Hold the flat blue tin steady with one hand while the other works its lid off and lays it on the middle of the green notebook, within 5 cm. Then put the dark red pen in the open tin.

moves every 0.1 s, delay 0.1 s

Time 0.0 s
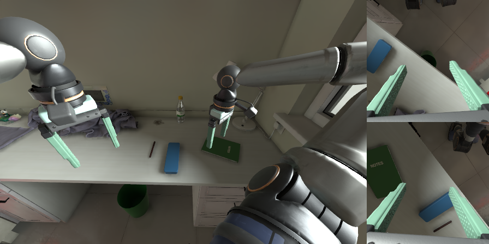C535 R538583339501600500427500431080e596508302 L449563305500600500428500430080e420515241

hold
R498502500500501500500 L501503501500498498500
R494505500500503500500 L504508502500494495500
R488510501500505500500 L507516503501488491500
R482515502500508500500 L510524504501482487500
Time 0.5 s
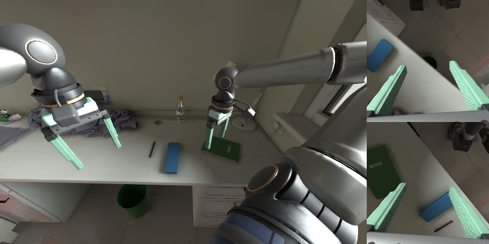C535 R536585339501600500425500433080e595508303 L451565306505600501433504426080e419517241

R477519502500511500500 L513529506501477483500
R472523503500513501500 L515532508501474480500
R470525504500514501500 L515534508501473479500
R468526504500515501500 L515535508502473479500
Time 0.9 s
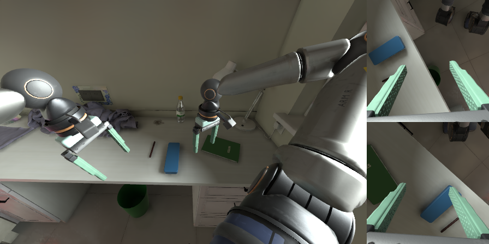C535 R525594340501600500415500447080e587506313 L456578308529595509466519408080e411526239

R468526504500515501500 L514534509502472479500e478528484
R468527503500515501500e461502524 L514532510501472479500e481527484
R468526504500515501500e465511526 L514532510501473479500e484528485
R467527504500516501500e468518526 L513533511502473479500e486528485
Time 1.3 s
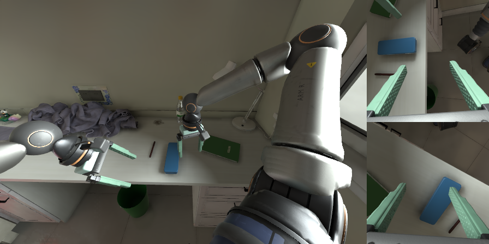C535 R511605342501600500405501468080e570506324 L463593312550582528513524404080e402538233

R468526504500515501500e470520523 L512532511502473479500e489525487
R469526503500515500500e470522521 L512533511502472479500
R476520503500512501500e478518515 L509526510502477483500
R486512502500507501500e488511508 L507518507502484488500
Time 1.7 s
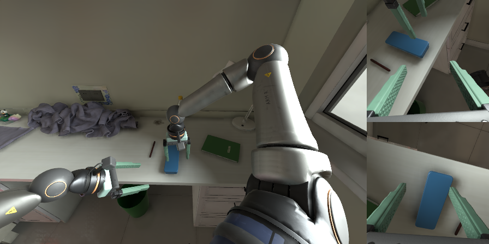C535 R498617343501600499401501490080e556514335 L468608317557564551556515419080e397549228

R491506502501504501500e493507505 L507512505502489491500
R493506501500503500500e494506504 L512511502501492491500e518466521
R493506501500503500500e494506504 L507512503502490492500e528454530
R493506501500504501500e493506503 L500514508503487494500e529468529
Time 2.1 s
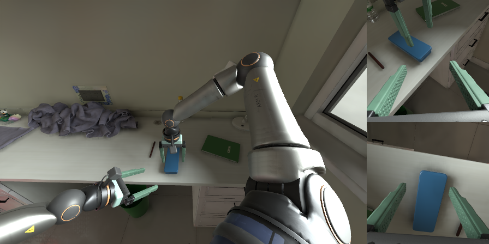C535 R494620344501600500400501496080e551518338 L472614318556555562570508429080e401544233

R493506500500504500500e492505502 L507519510507483491500e526499531
R492506500500503500500 L513525513511478488500e521533529
R495505501500502500500e494501501 L516531516516475489500e519563526
L519532517520473491500
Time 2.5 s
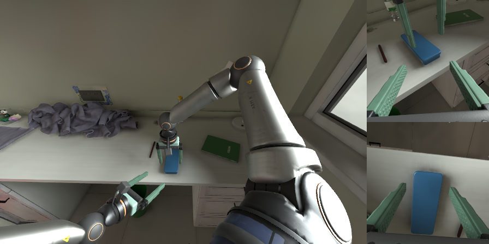C535 R490623344500600500400500501080e548520339 L475623323543538582588504452080e411543245

R500501500 L522529515521473492500e534594509
R500500500 L520524512519476493500e537590495
L514519509515481494500e537574487
L510514506511487496500e531553485
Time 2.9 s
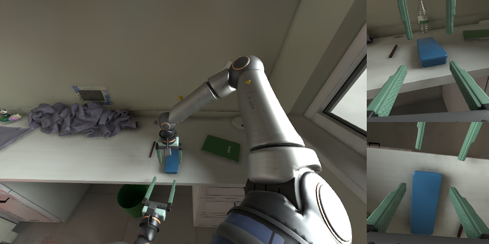C535 R490623344500600500400500502080e547520339 L484636329512509599599502488080e425580250

L506508503507492498500e521532489
L502504501
hold
hold
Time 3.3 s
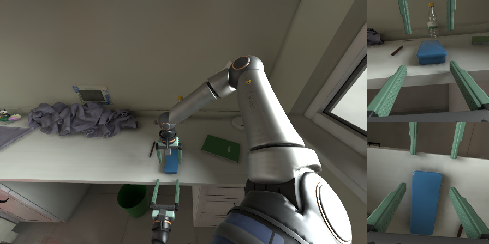C535 R490623344500600500400500502080e547520339 L486639330502500600600500498080e434595245

R501508500 L499499499
R501517501 L499498499e496504495
R501523501 L498498498e495506492
R501524500 L498498497e495505493
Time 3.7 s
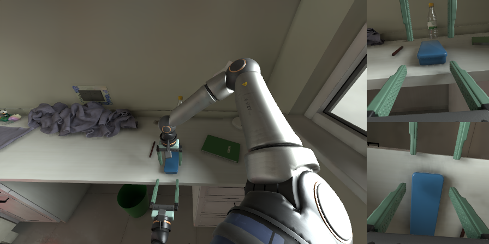C535 R490628345500600500400500502080e545522339 L486638329502500600600500498080e433596244

R501522500 L498497497e496504494
R500517500 Le497504495
R500509500 L499499499
hold
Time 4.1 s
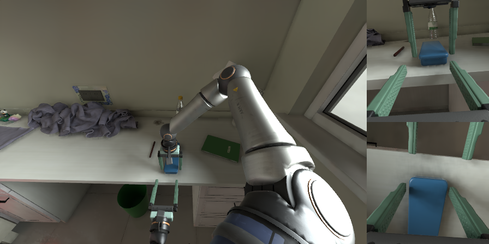C535 R491637345500600500400500502080e542526341 L485637328502500600600500498080e431597241

hold
R500500500500501500460
R500500500500501500460
R500500500500500500460
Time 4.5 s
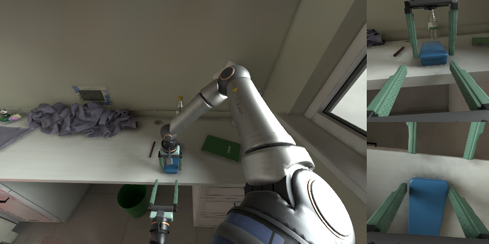C535 R491637345500600500400500503072e541527341 L485637328503500600600500497080e431598241

R500500500500500500490
R500500500500500500490
R500500500500500500490
R499499500
R497495498
R495492496
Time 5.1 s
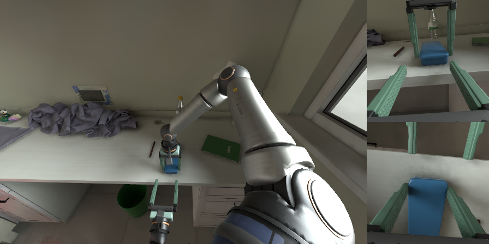C535 R491636345500600500400500502070e541527341 L485637328503500600600500497080e431598241

R492494492e499500500
R491498491e499506502
R494500494e499505502
hold
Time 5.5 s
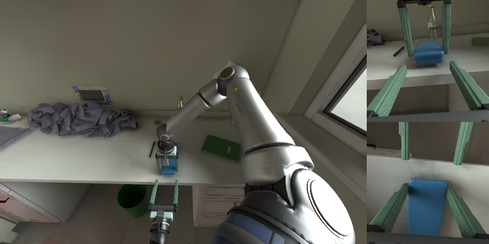C535 R487634342500600500400500502070e541527341 L485637328503500600600500497080e431597241

L500500500
hold
L500500501
L500501507e503505497
L501502513e505508496
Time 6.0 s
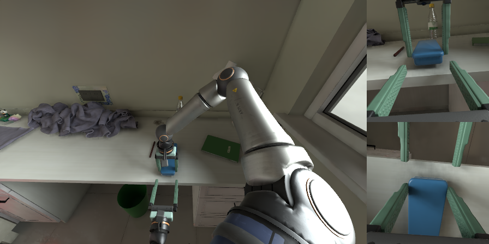C535 R487635341500600500400500502070e541528342 L485637329503500600600500497080e431598241

L501502517500501500500
L501501520
L501499519
L501499517e510502503
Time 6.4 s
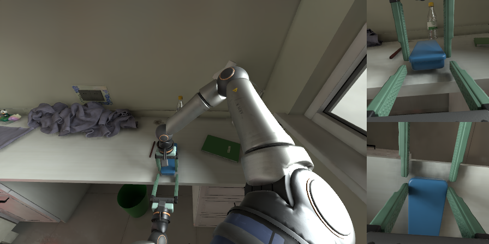C535 R487634341500600500400500502070e541527341 L486638337503500600600500497080e434599242

L500498515e508504500
L500499511e506503500
L500499506
hold
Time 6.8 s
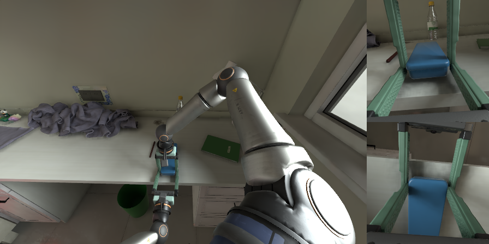C535 R487634341500600500400500502070e541528341 L486638343503500600600500497080e438600243

hold
L500500500500500500460
L500500501500500500460
L500500500500500500460
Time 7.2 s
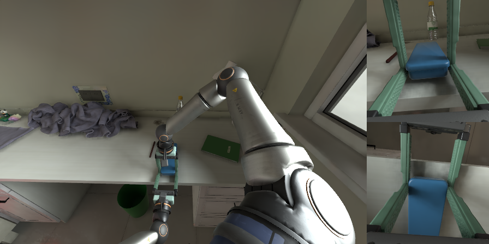C535 R487634341500600500400500502070e541528341 L486638343504500600600500496069e438600243

L500500500500500500460
L500500500500500500490
L500500500500500500490
L500500500500500500490
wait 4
R500496500
R500492500
